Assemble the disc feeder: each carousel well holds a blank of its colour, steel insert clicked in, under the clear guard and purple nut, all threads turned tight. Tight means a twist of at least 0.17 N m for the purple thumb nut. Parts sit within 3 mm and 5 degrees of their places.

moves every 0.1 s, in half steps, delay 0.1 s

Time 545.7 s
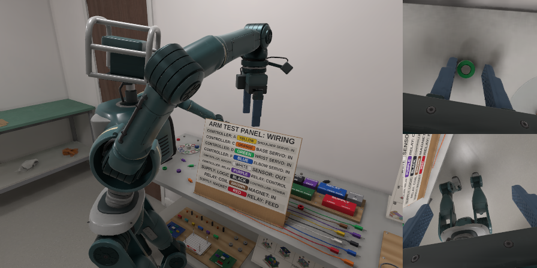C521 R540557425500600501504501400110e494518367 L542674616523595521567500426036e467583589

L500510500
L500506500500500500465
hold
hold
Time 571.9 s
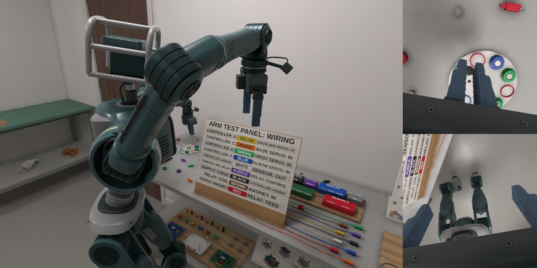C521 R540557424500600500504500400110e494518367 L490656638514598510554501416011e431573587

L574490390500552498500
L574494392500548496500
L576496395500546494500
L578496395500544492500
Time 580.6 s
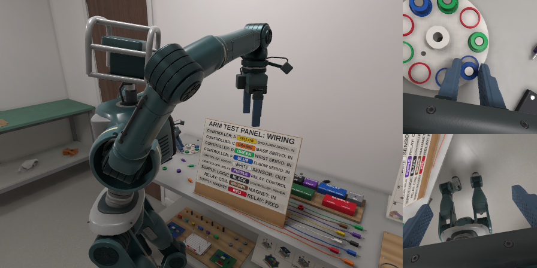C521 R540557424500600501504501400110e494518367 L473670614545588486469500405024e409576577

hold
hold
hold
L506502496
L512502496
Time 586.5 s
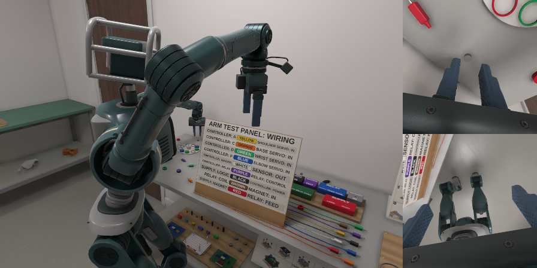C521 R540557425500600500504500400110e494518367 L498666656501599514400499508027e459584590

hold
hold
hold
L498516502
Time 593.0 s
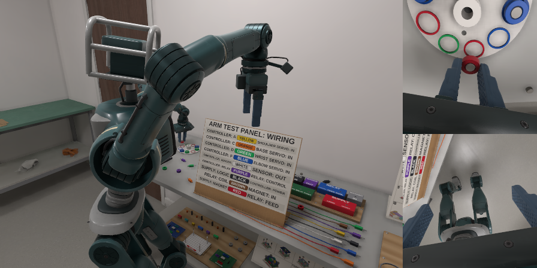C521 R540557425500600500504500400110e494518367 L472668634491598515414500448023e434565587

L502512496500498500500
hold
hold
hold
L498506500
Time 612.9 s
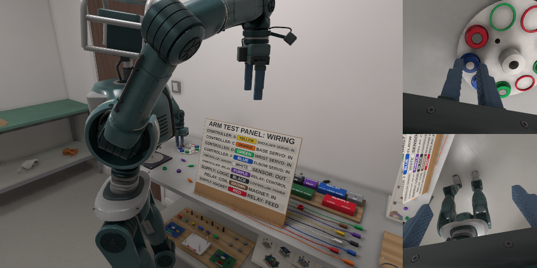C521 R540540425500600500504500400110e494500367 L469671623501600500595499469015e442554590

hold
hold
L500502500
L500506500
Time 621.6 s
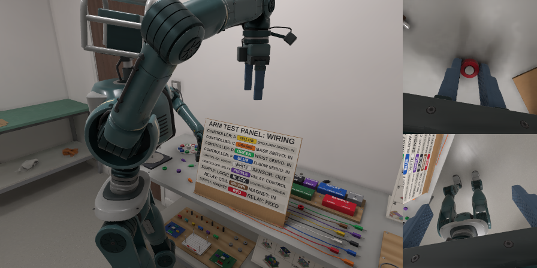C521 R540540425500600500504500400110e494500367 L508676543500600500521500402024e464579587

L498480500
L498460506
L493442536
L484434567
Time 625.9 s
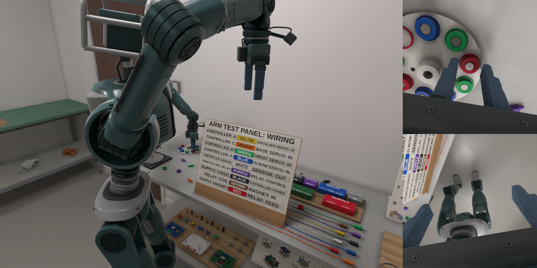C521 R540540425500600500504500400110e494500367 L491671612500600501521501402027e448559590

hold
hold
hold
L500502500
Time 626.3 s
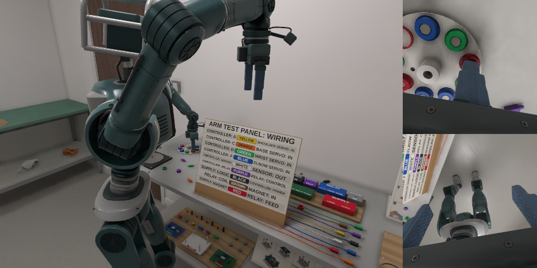C521 R540540425500600500504500400110e494500367 L491671612500600501521501402000e448559590

L500508500
L500514500
L500522500
L500526500
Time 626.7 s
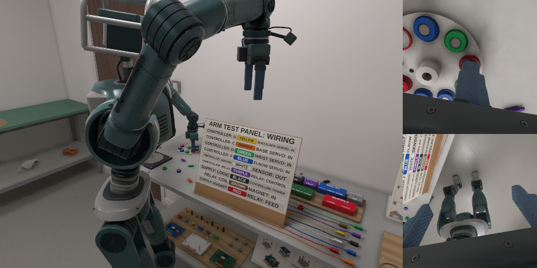C521 R540540424500600501504501400110e494500367 L491672612500600501521501402000e448560590

L498518500
L498506500
L498504500
hold
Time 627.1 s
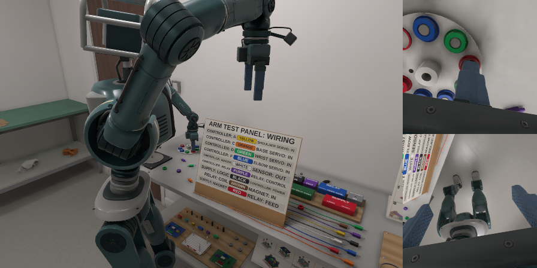C521 R540540424500600501504501400110e494501367 L491672612500600501521500402000e449560590

hold
hold
L500498500
L498488500500500500540
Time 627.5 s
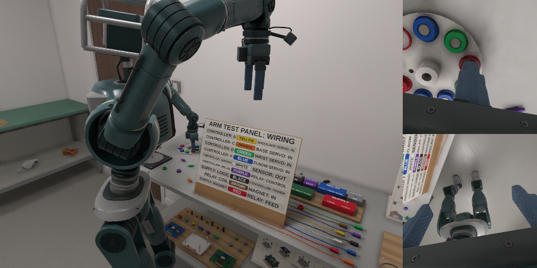C521 R540540424500600501504501400110e494501367 L491672612500600501521501402000e449560590

L498468502500502498540
L494452504500506494540e468468497
L486458512501520484534
L475472523501536474500
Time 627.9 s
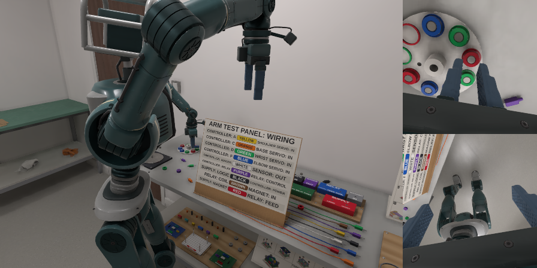C521 R540540425500600500504500400110e494500367 L490665612504600501517500401026e445555590

L469482531501546474500
L475488541502558492500
L482498545505566516500
L491508536507552526500
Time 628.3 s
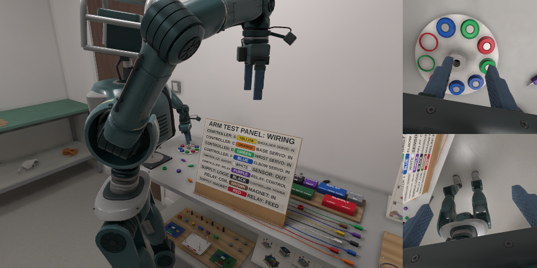C521 R540540424500600501504501400110e494500367 L485662620514599498480501402046e438551589

L493512522507530522500
L496508510506514512500
L498502504502504504500
L500500500
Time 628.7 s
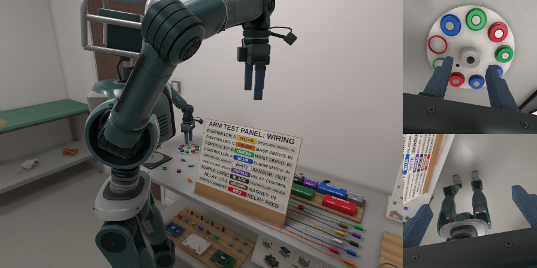C521 R540540425500600500504500400110e494500367 L483663624500600500461500408046e443555590

hold
hold
hold
L500514498
L500528498
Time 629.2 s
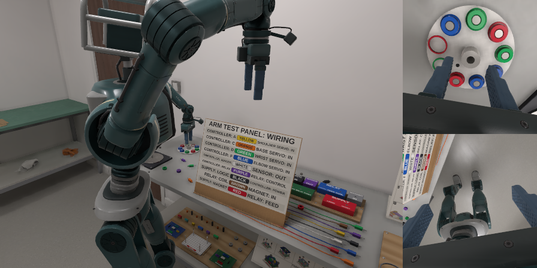C521 R540540425500600500504500400110e494500367 L484663624500600500461500408046e443555590

L500534498
L500530500
L502528500
L500524500
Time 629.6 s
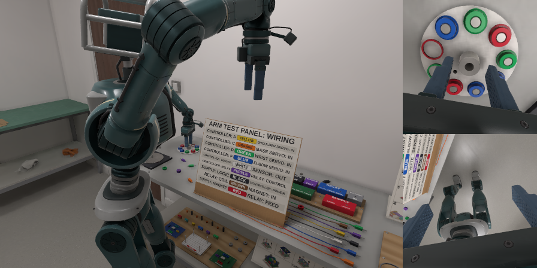C521 R540540425500600500504500400110e494500367 L484670623500600500461500408046e446559590

L500518500
L500510502500500500460
L500504500500500500460
L500500500500500500460
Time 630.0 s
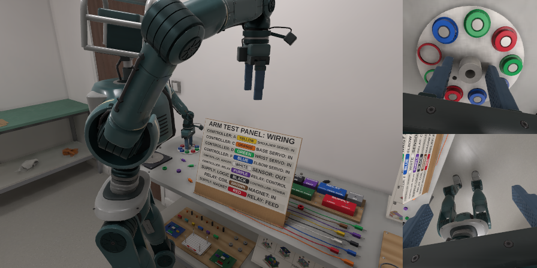C521 R540540425500600500504500400110e494500367 L484673624500600500461500408044e448561590

L500500500500500500465
hold
hold
L500496498
L500478498502500502500
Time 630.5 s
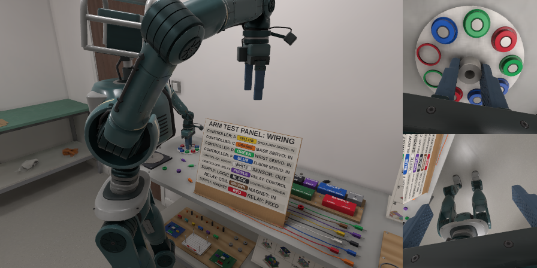C521 R540540425500600500504500400110e494500367 L484674624500600500461500408029e449561590

L500456490502498506500
L503438462505488518500
L506428434511478532500e474476497
L507426418513472540500
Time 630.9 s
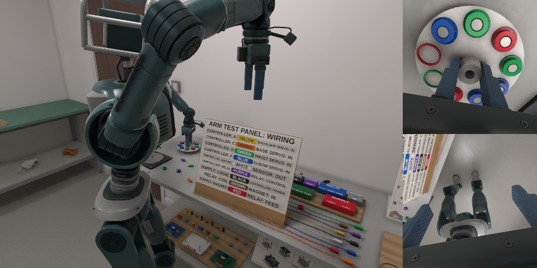C521 R540540425500600500504500400110e494500367 L484666620494600502464499407029e445556590

L503426410511466538500
L487428402505460530500
L473430401501456516500
L453438410500452492500
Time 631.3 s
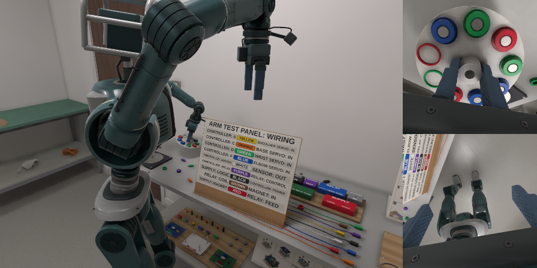C521 R540540425500600500504500400110e494500367 L484651601468595505487500401029e442554589

L437448422501450472500
L424464439506448456500e370412434
L421478457510446448500e367422413
L423502479514442452500e385446412
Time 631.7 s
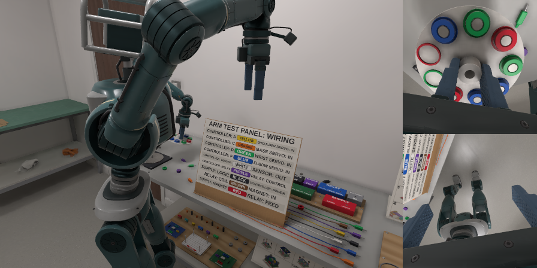C521 R540540425500600500504500400110e494500367 L472640585484599499523502403029e423538581

L422522503515438461500e407478423
L425544521511434476500
L427558532504428492500e478520491
L425554525494424504500e514506514
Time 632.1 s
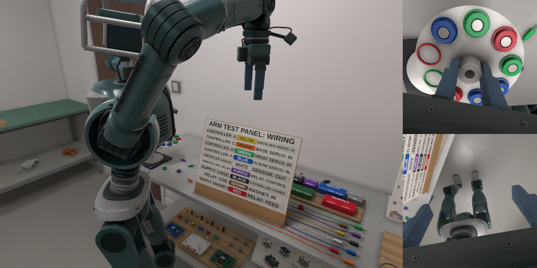C521 R540540424500600501504501400110e494500367 L456644585512599509564500423029e402533566

L422540513488422508500e522492515
L422522497486426508500e528478511
L424510489484432507500e538468513
L442508488486448506500e530478511
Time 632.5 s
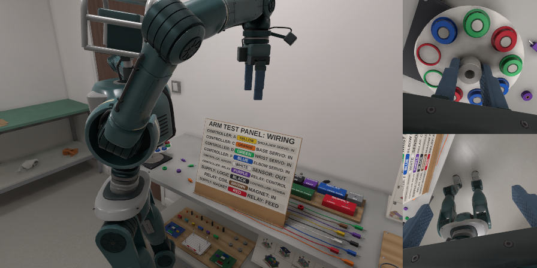C521 R540540425500600500504500400110e494500367 L440653588503600507595499468029e406532569

L466510493492466502500e510496504
L484506495
L494500498498496500500
hold
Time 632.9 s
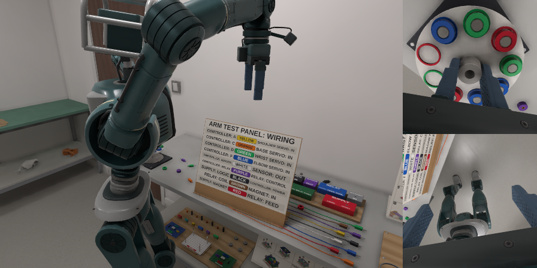C521 R540540425500600500504500400110e494501367 L431654586500600501600500495029e409530570

hold
L500506502
L500514504
L500520504
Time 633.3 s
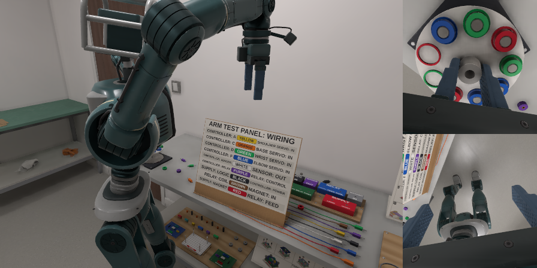C521 R540540425500600500504500400110e494500367 L431655586500600500600500495029e409530570

L502520502
L500516500
L500512500
L500510500
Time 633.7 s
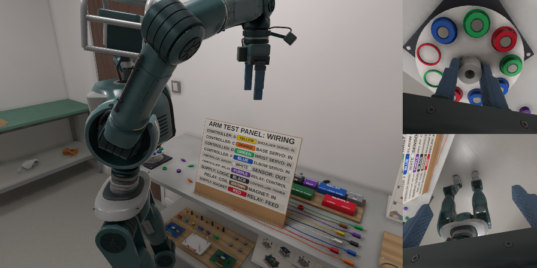C521 R540540425500600500504500400110e494500367 L431659587500600500600500495029e411533573

L500510500
L500510500
L500508500
L500506498
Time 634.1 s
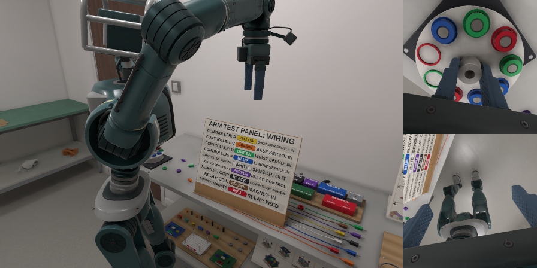C521 R540540425500600500504500400110e494500367 L431661587500600500600500495029e412535574

hold
hold
hold
L500508500
L500518500
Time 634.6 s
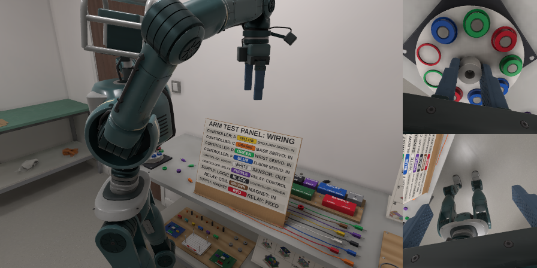C521 R540540425500600500504500400110e494500367 L431662587500600500600500495029e412536575

L500520498
L500518498
L500514500
L500510500
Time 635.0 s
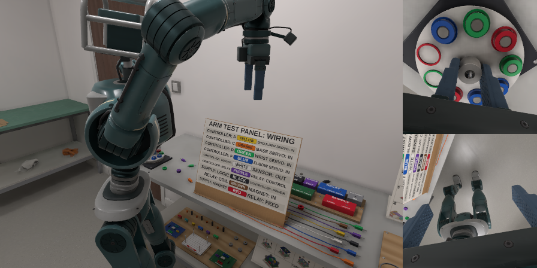C521 R540540425500600500504500400110e494500367 L431666587500600500600500495029e414539577

L500510500
L500510498
L500508498
L500506500
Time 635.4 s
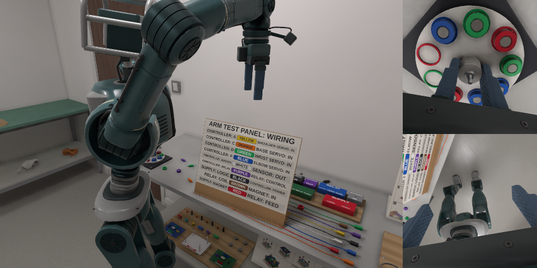C521 R540540425500600500504500400110e494501367 L431669587500600500600500495029e414541578

L500506500500500500500
hold
hold
L500502498500500498510
L500500498500500498513
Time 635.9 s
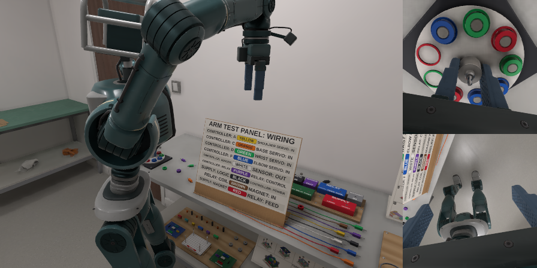C521 R540540424500600501504501400110e494500367 L431669587500600500600500495029e414542578

L500500500
hold
hold
L500496500
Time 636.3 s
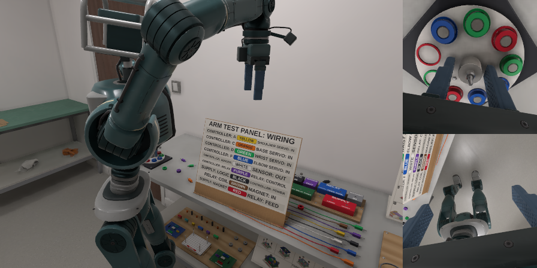C521 R540540425500600501504501400110e494501367 L431669587500600500600500495042e414542578

L500478500
L500460500502498500485
L508452508514486500500e449476458
L515456519526474501500e422500443
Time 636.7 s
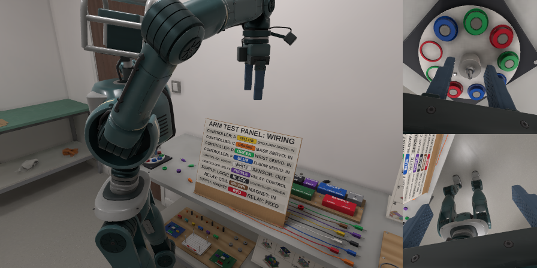C521 R540540425500600500504500400110e494500367 L431665587500600501600500496041e413538576

L519460527532468501500e422518443
L525474537538454507500e439550464
L530488549542438511500e480568503
L530502569526428507500e521558535
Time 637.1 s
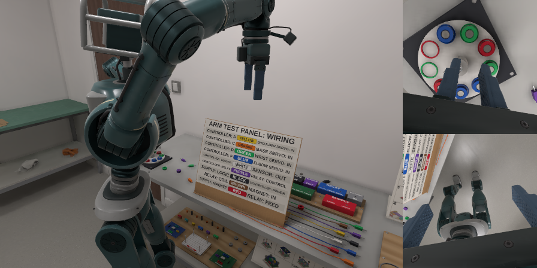C521 R540540424500600501504501400110e494500367 L435657592495597522598501519027e398542566

L521512581504430500500e535546541
L509518580480458489500e525532527
L501518576469492481500e514518514
L495516576467518477500e510522510
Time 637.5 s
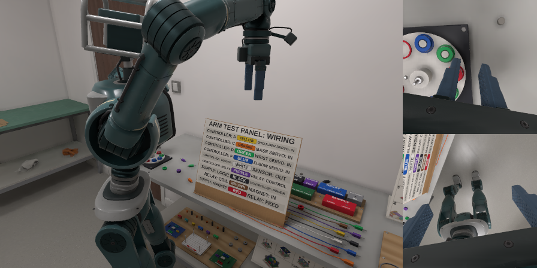C521 R540540425500600500504500400110e494500367 L439659607483596522580501560027e402552572

L496514566473542481500e506538508
L494516558478560485500e506548508
L490518550486570494500e516546513
L491520544494572498500e520538513
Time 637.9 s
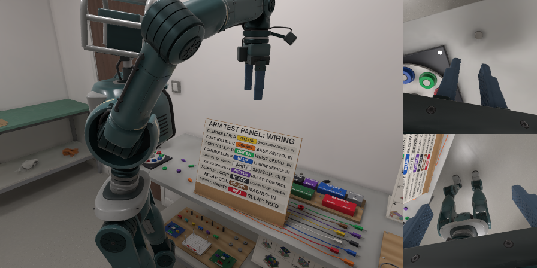C521 R540540425500600501504501400110e494500367 L438662622499600503593500537027e404559574

L495520532498556500500e518530511
L495518520500536500500e512522506
L498512510502518500500
hold
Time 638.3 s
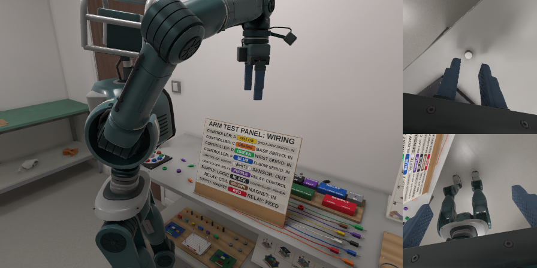C521 R540540425500600500504500400110e494500367 L437667629501600500600499498027e408566577

hold
hold
hold
L498520500
L496538500
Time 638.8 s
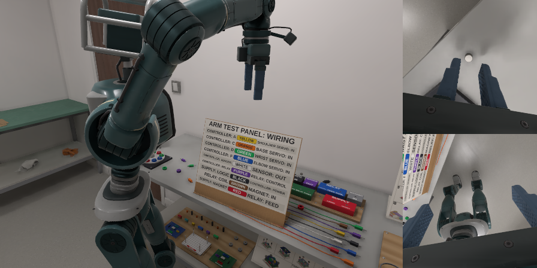C521 R540540425500600500504500400110e494500367 L436667629500600500600500495027e408567577

L500540500
L500528500
L500516500
L500508500500500500473
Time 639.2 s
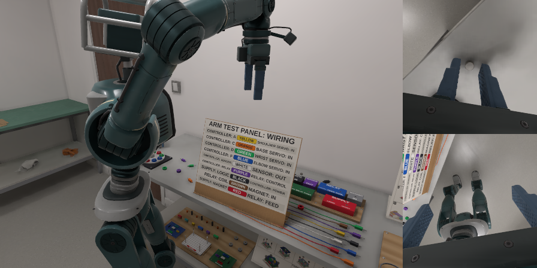C521 R540540425500600500504500400110e494500367 L436674629501600500600499495027e410571578

L500504500
L500502500
hold
hold
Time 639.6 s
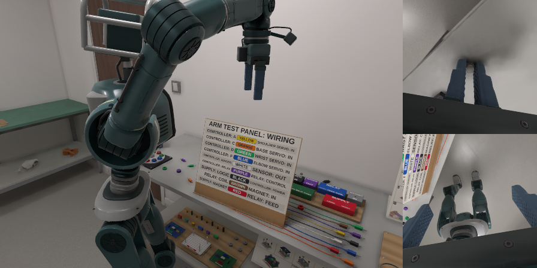C521 R540540425500600500504500400110e494500367 L436675629501600500600499495012e411572578

hold
L500496498
L500478496500502500500
L502458488500508500500
L509446458502526500500e463448479
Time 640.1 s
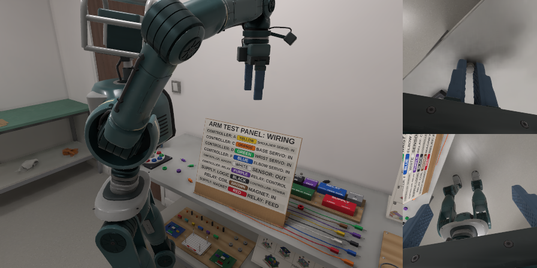C521 R540540425500600500504500400110e494500367 L436674629501600500600499495012e410570578

L521442425504548500500e449440468
L527452405502562500500e457444467
L530466395496570502500e469452473
L530478393490574506500
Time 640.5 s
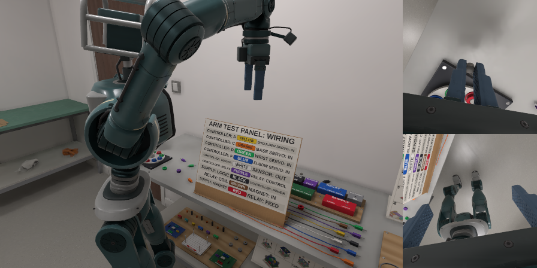C521 R540540424500600500504500400110e494500367 L440662615501600502594500466012e402559572

L527488399488576510500
L523494403485578516500e522476515
L519496409485580520500e533484523
L519498417489584520500e543490529
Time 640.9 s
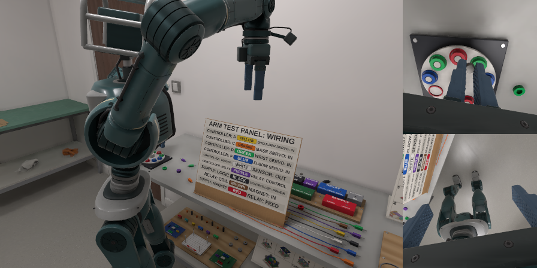C521 R540540424500600500504500400110e494500367 L445659594493600496561501421012e402551572

L517500425493586520500e549490534
L514502430497588516500e551496532
L514504436500588512500e549500530
L512508442500592504500e543502523
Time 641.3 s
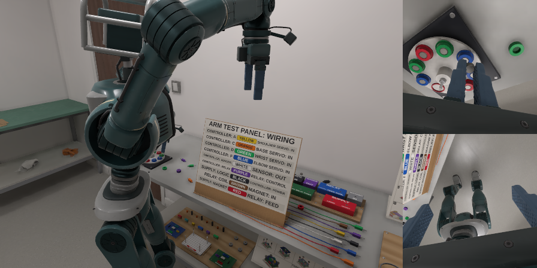C521 R540540425500600500504500400110e494500367 L449659577477597500502501400012e412549579

L510510450498592496500e532500515
L509516456492592488500e520494509
L509520460487590484500e514490504
L509522464481584483500e512486504
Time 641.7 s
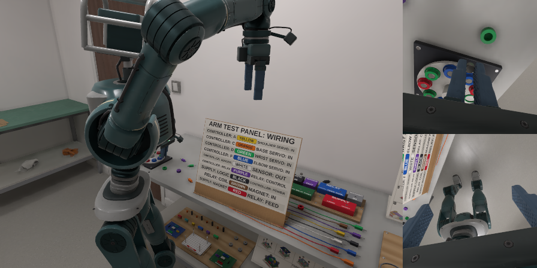C521 R540540425500600500504500400110e494500367 L451661566484598513439500421012e419549582

L507524468478576485500e516488507
L505522478480556489500e520496507
L502520488486534494500
L502512494492516498500
